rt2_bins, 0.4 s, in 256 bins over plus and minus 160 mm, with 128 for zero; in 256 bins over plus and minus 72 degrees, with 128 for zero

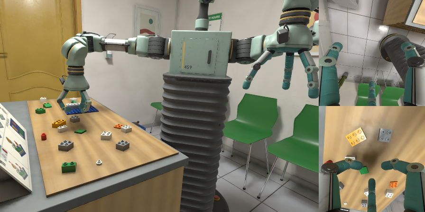R 371 -459 79, -1 0 -100, -68 74 0, 47, tips 0 -31 133, 27 16 133, -27 16 133. L 481 226 250, 0 0 -100, 0 -100 0, 142, tips 0 82 147, 71 -41 147, -71 -41 147. Base. Camera 1025 23 298, -95 -20 -23, -22 97 6

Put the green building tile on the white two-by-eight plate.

0 153 148 103 128 128 127 170 128 128 128 128 128 128 128 128 128 128 128 128 128 128 128 0 128 128 128 128 128 128 128 128 128 128 128 128
